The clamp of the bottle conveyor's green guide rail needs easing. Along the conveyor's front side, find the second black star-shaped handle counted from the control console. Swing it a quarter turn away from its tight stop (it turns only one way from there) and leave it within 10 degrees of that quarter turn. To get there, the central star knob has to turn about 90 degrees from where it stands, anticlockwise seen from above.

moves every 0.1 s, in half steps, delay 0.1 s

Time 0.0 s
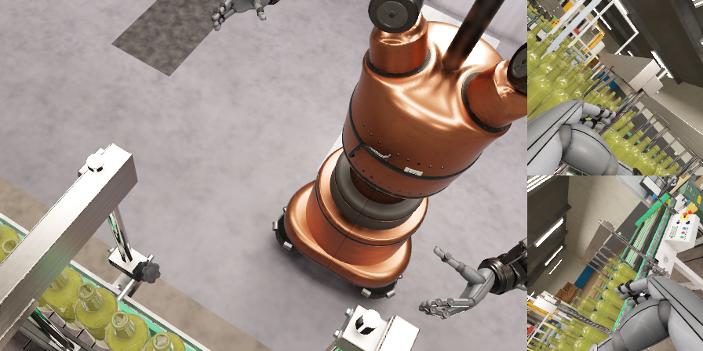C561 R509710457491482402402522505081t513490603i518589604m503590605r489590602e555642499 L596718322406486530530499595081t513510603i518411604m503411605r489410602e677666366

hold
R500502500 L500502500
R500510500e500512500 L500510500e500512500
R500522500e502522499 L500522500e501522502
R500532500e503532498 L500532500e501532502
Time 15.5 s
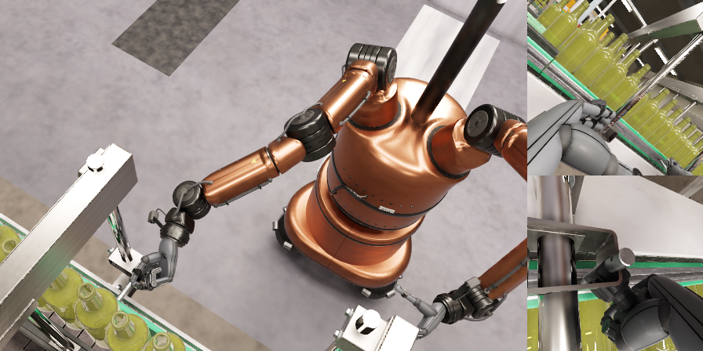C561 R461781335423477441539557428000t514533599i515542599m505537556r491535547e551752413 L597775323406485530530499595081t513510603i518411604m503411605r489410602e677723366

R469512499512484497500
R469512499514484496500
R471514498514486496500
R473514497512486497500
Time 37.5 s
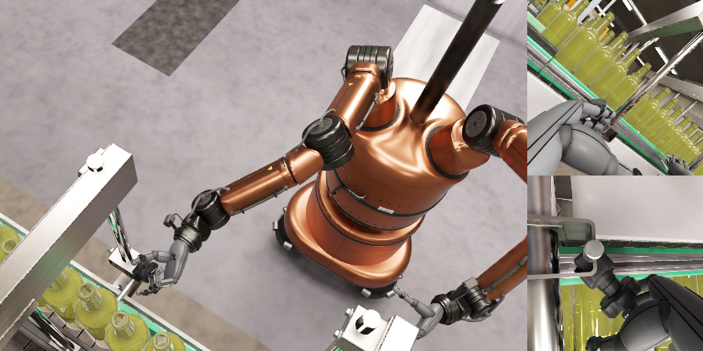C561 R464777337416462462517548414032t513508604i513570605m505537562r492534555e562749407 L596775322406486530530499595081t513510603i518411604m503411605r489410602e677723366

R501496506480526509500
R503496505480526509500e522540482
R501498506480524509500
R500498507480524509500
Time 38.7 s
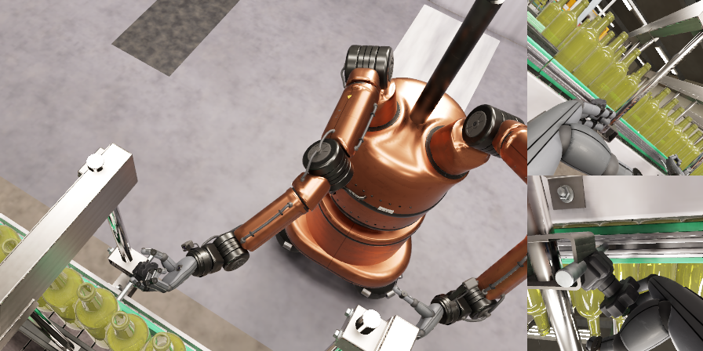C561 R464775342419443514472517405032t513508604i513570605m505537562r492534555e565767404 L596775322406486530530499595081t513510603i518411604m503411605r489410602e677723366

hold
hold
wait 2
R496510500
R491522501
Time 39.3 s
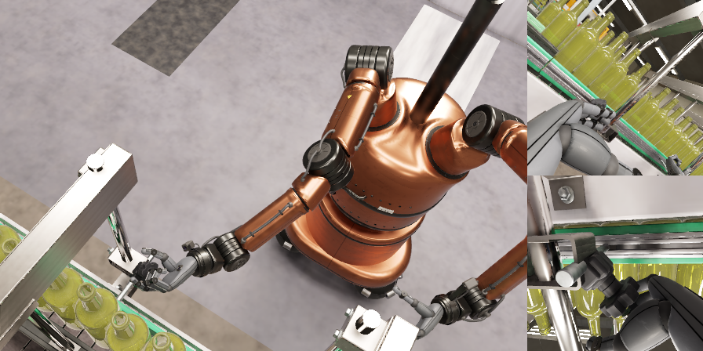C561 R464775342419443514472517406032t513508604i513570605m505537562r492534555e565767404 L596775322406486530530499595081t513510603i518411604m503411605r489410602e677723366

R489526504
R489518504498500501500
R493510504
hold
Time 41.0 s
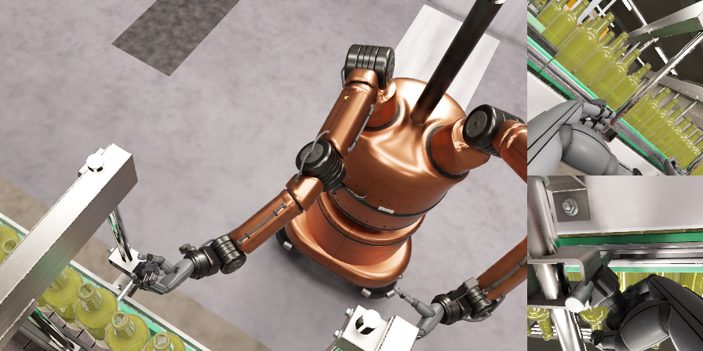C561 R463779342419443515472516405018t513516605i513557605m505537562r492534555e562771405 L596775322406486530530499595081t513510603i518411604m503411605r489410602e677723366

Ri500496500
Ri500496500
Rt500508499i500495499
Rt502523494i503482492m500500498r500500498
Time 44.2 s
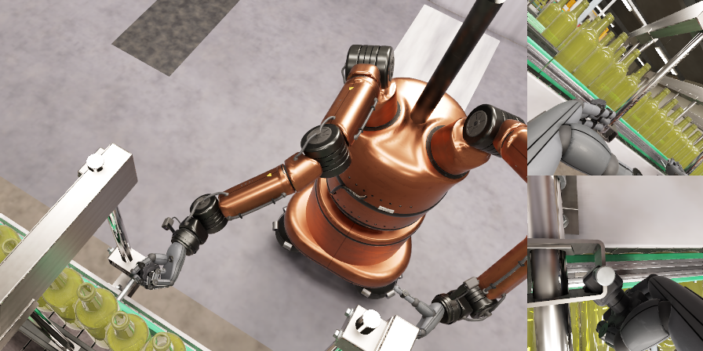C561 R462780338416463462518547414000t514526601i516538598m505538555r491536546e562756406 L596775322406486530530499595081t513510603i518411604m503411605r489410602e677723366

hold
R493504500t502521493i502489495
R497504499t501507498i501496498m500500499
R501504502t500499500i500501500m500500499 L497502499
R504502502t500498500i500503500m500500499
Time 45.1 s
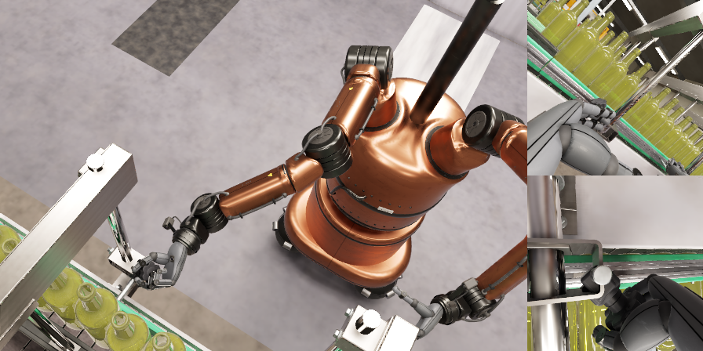C561 R463780338416463461518548414013t514517602i515548601m505538555r491536547e563755406 L596775322406486530530499595081t513510603i518411604m503411605r489410602e677723366

R517478493502502499500t500481499i500524498m500499504r500499505
R525468492501502495500t500495499m500500503r500500504
R544456495503506489500t500501501
R560446500504510484500
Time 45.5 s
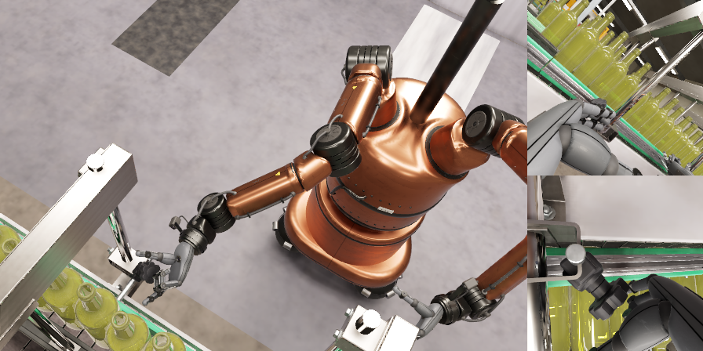C561 R467776336415464462518548414063t513487602i513589604m505537561r492534554e567750405 L596775322406486530530499595081t513510603i518411604m503411605r489410602e677723366

R570446508504512479500
R570452517504512479500
R569460523505510481500
R563466526503510482500
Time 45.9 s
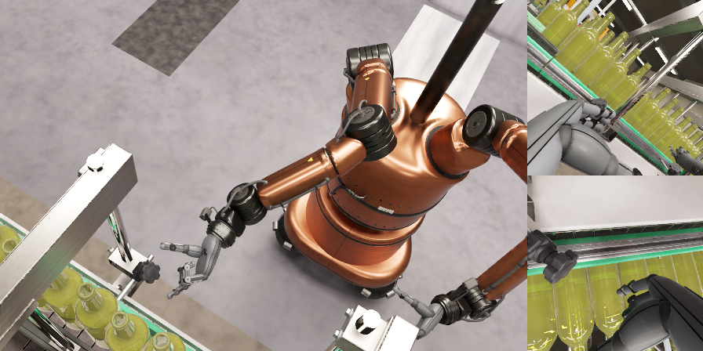C561 R481765338408478468518548414061t513489603i513589604m505537562r492534555e583732406 L596775322406486530530499595081t513510603i518411604m503411605r489410602e677723366

R547476521503508485500
R530486515502506492500
R514494508
hold
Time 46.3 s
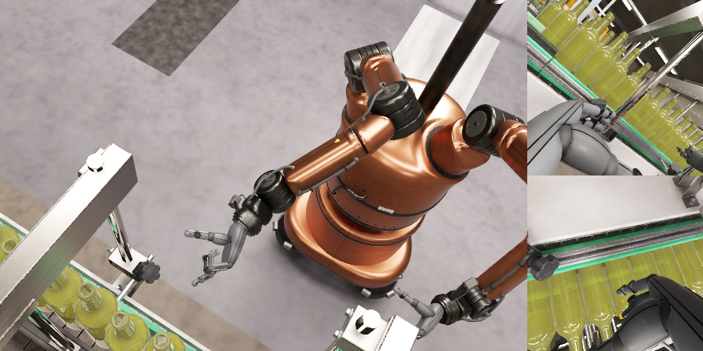C561 R492761343404488473518548414061t513489603i513589604m505537562r492534555e592721412 L596775322406486530530499595081t513510603i518411604m503411605r489410602e677723366

R498500501499500498500
hold
hold
hold
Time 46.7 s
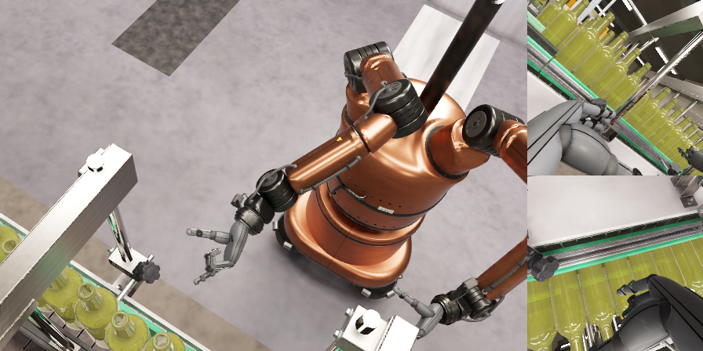C561 R492761343404489473518548414061t513489603i513589604m505537562r492534555e592720412 L596775322406486530530499595081t513510603i518411604m503411605r489410602e677723366

hold
R500498500
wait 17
R488506495500498504500t500508501i500493501
R472514491498498508500t500516501i500483501
R451524487496496514500t500515501i500484501
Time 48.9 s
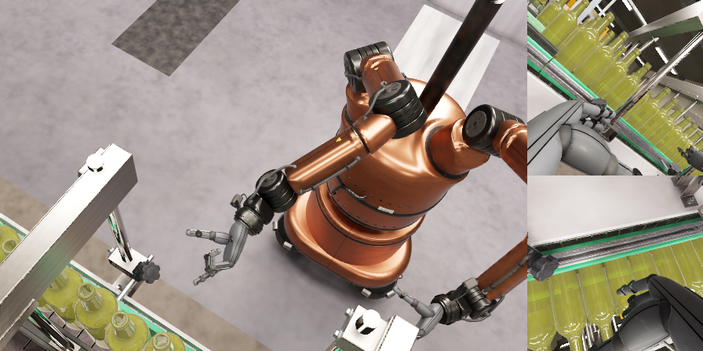C561 R491761343405488473518548414058t513491604i513587604m505537562r492534555e592721411 L596775322406486530530499595081t513510603i518411604m503411605r489410602e677723366

R437532483495494519500t500512500i500493500
R431538485493494520500t500511500i500489500
R430540487493494520500t500503500i500498500
R431542494493494520500t500514499i500485499m500500499r500500499
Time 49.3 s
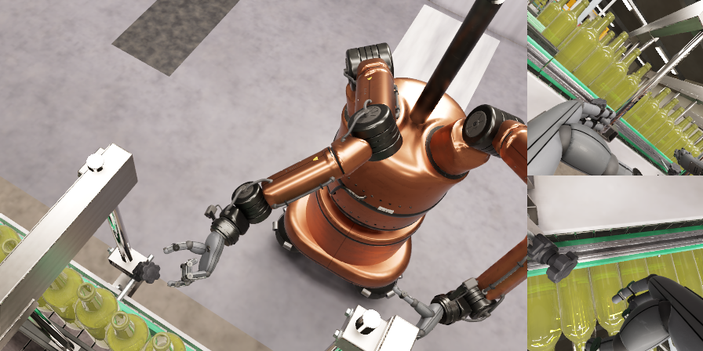C561 R478767339408475470515547413033t513508604i513571605m505537562r492534555e582736405 L596775322406486530530499595081t513510603i518411604m503411605r489410602e677723366

R436544498493494520500t500498500i500502500m500500501r500500501
R448542502496496516500
R460536507497498511500m500500501r500500501
R475522508
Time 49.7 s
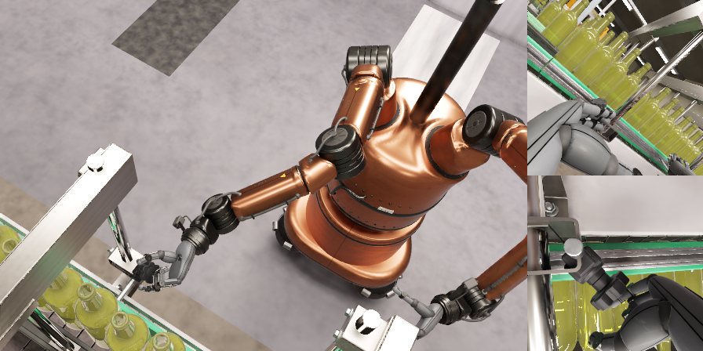C561 R465776338414461468512546412027t513512605i513567605m505537563r492534556e568753404 L596776322406486530530499595081t513510603i518411604m503411605r489410602e677723366

R485514506
hold
R497504502
Rt500506500i500495500
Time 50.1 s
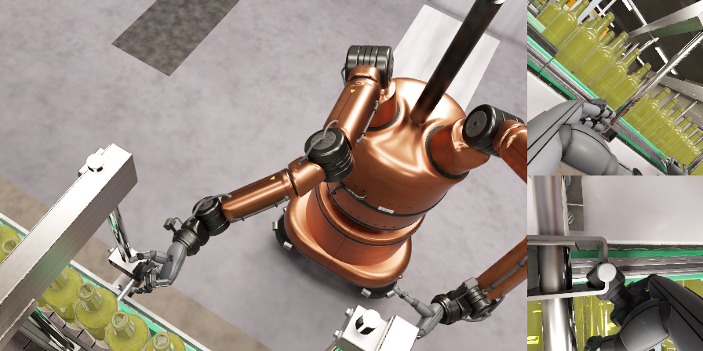C561 R461779339415459468512545411032t513509605i513569605m505537563r492534556e564758405 L596775322406486530530499595081t513510603i518411604m503411605r489410602e677723366

hold
Ri500495500
Rt500504500i500495500
Rt500504500
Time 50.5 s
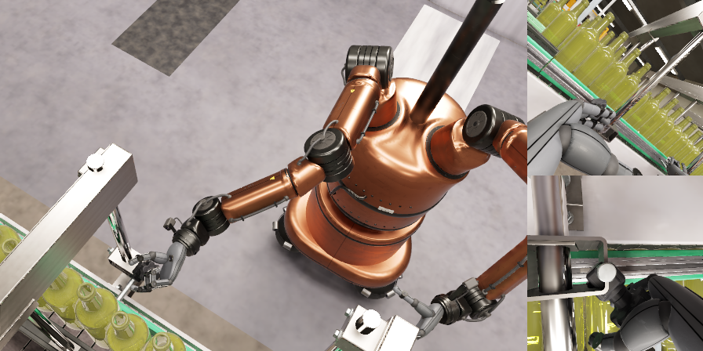C561 R461779339415459468512545411023t513514605i513564605m505537562r492534556e564758405 L596775322406486530530499595081t513510603i518411604m503411605r489410602e677723366

Rt500504500i500495500
Rt500504500i500501500
Rt499504500i499501500
Rt499504500
Rt500505500
Rt500505500
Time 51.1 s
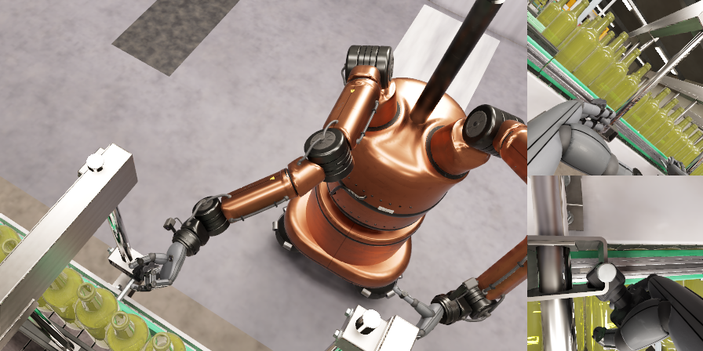C561 R461779339415459468512545411016t512521605i512562605m505537562r492534556e564758405 L596775322406486530530499595081t513510603i518411604m503411605r489410602e677723366

Rt500501500i500499500
Rt501513496i502485497m500500499r500500498
Rt503526489i504471490m500500497
Rt505534482i506466483r500500497
R494500501t504527486i505475488m500500497
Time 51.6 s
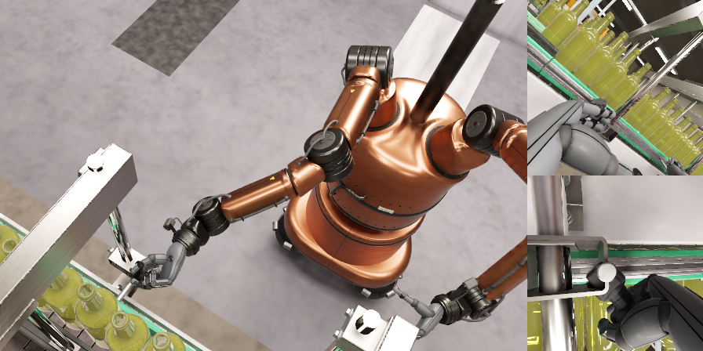C561 R461779339415459468512545411000t514532601i514548601m505537561r492534554e564758405 L596775322406486530530499595081t513510603i518411604m503411605r489410602e677723366

R491498501t502522490i503484494m500500497r500500498
R488498500t502520491i502487496r500500498
R486496499t502522490m500500497r500500498
Rt503523489i503485494r500500498
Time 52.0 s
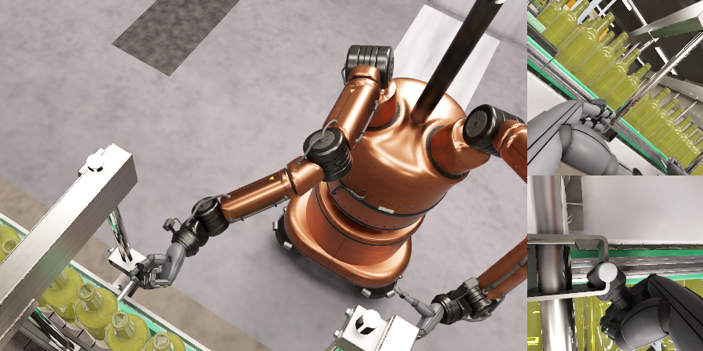C561 R461779338415459468512545411000t514533600i515545600m505537559r492534551e563758405 L596775322406486530530499595081t513510603i518411604m503411605r489410602e677723366

hold
Rm500500497r500501498
hold
R487494501
R487494501498504504500t504525488i503487494m500500497r500501498
R486494504494510506500
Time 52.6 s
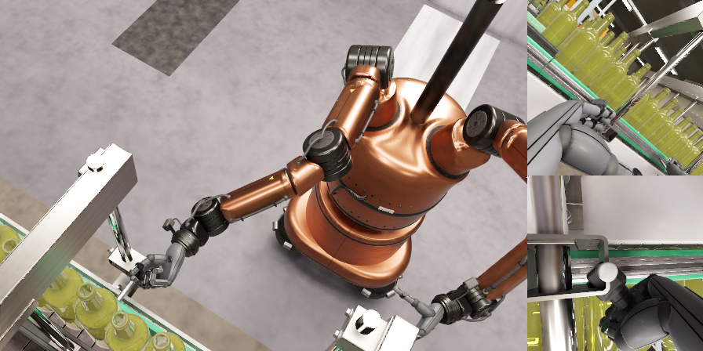C561 R461779338414460468512545412000t513532601i515544600m505537556r492535549e563758405 L596775322406486530530499595081t513510603i518411604m503411605r489410602e677723366

R487492505488514507500
R486492508486518508500i502488496m500500498r500501499
R486492508484522509500
R487492510484522509500
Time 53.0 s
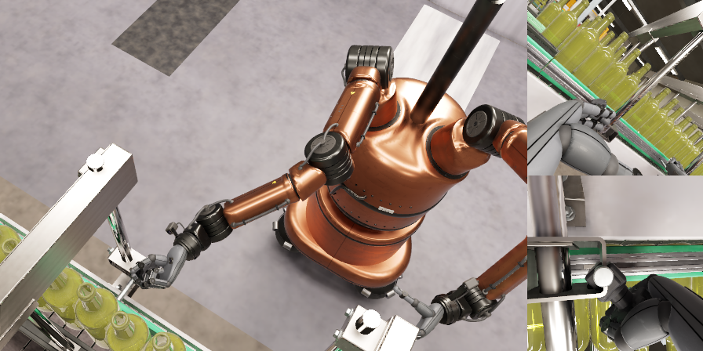C561 R461779339414454478503539408000t514532601i515544599m505538554r491536547e565761404 L596775322406486530530499595081t513510603i518411604m503411605r489410602e677723366

R487494510484520509500i501486494
R487494510486520508500
R487496510491518508500
R489496509494512506500
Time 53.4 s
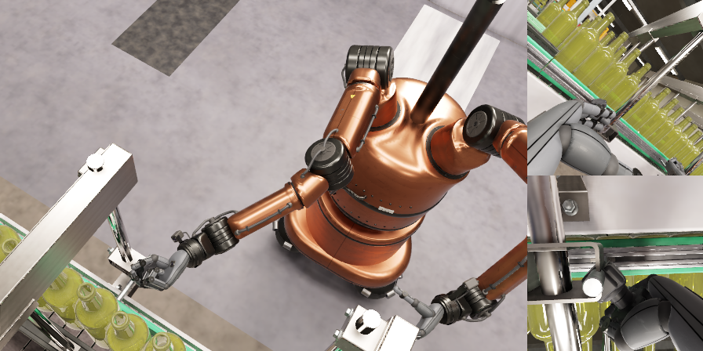C561 R461778341415448496488528405000t514533600i515545600m505538553r491536547e566766404 L596775322406486530530499595081t513510603i518411604m503411605r489410602e677723366

hold
hold
R493498504t503519491i502490496
R498500504t501507498i501497499
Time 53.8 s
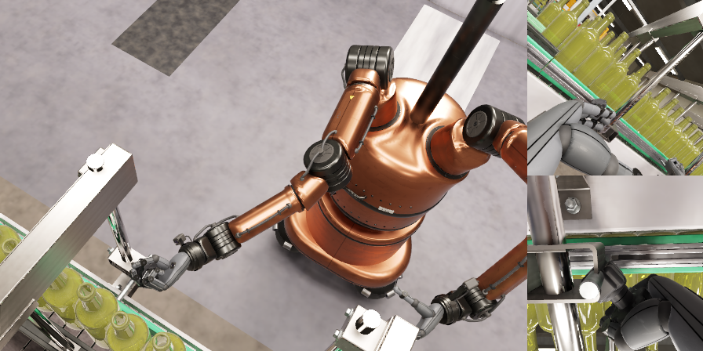C561 R461778341416446501483525405000t514532600i515544600m505538553r491536547e565768404 L596775322406486530530499595081t513510603i518411604m503411605r489410602e677723366

R501502502t500499500i500501500
R504502500t500498500i499503500
R506500499t500497500i499504501
R511498498t499480502i498521504m500500502r500499504
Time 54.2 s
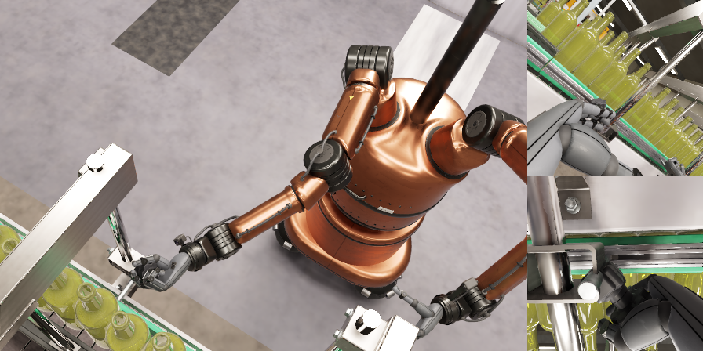C561 R461778341416446501482525405001t514529601i515548601m505538553r491536547e566768404 L596775322406486530530499595081t513510603i518411604m503411605r489410602e677723366

R514494496t499462502i498540503m500497505r500497505 L500498500
R515486494t499459499i499539500m500500506r500498506
R517478493499502498500t500476499i501522498m500500506r500499505e524488493
R527470491499502494500t500493499i501505499m500501504r500500504
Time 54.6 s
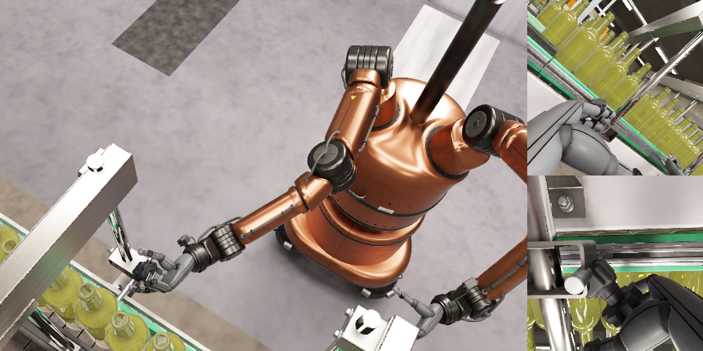C561 R463777340416446501482525405051t513496604i512584605m505536558r492534551e568766403 L596775322406486530530499595081t513510603i518411604m503411605r489410602e677723366

R550460490497502488500m500500503
R569450492496504481500 L503500501
R580456498497506479500
R581466504498506476500
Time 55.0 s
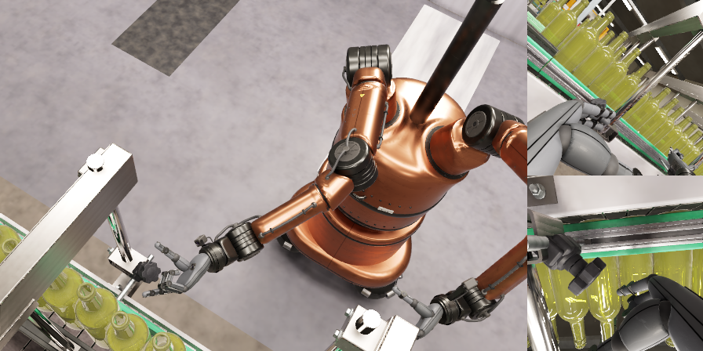C561 R473769338412454504483525405061t513489603i513589604m505537562r492534555e580756400 L596775322406486530530499595081t513510603i518411604m503411605r489410602e677723366

R579474509498506476500
R575478514497506479500
R557486511498504485500
R535492508498502492500
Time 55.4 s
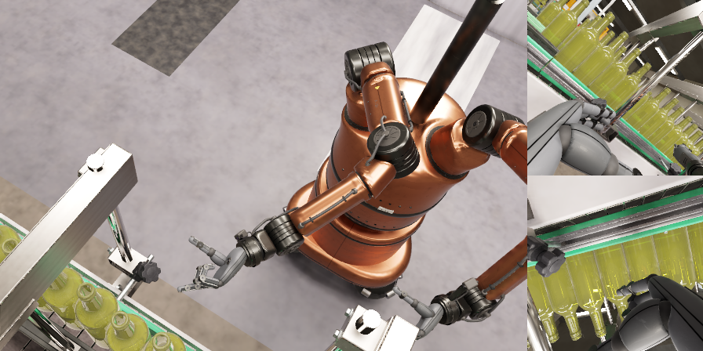C561 R491763340405470508483526405061t513489603i513589604m505537562r492534555e598741401 L596776322406486530530499595081t513510603i518411604m503411605r489410602e677723366

R516498504498502497500
L498498501
R500498500
hold
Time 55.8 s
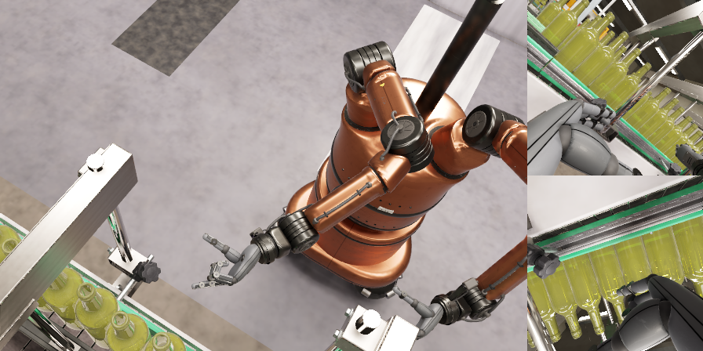C561 R496763341404473510483526405061t513489603i513589604m505537562r492534555e603739403 L596775322406486530530499595081t513510603i518411604m503411605r489410602e677723366

hold
hold
hold
hold
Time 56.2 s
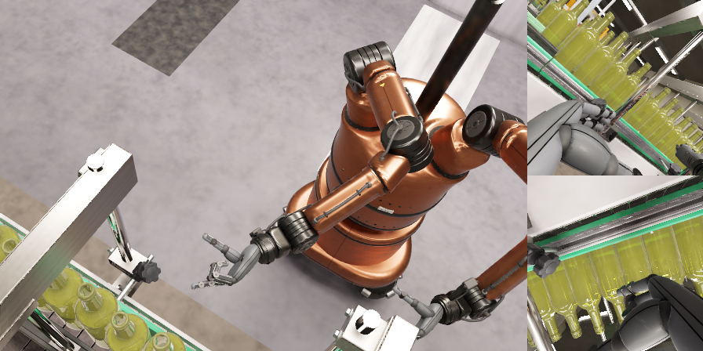C561 R496762341404473510483526405061t513489603i513589604m505537562r492534555e602739403 L596775322406486530530499595081t513510603i518411604m503411605r489410602e677723366

hold
hold
hold
hold
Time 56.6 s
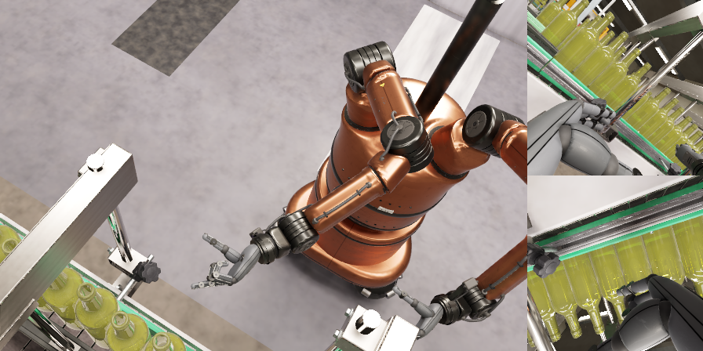C561 R496762341404473510483526405061t513489603i513589604m505537562r492534555e602739403 L596775322406486530530499595081t513510603i518411604m503411605r489410602e677723366

done
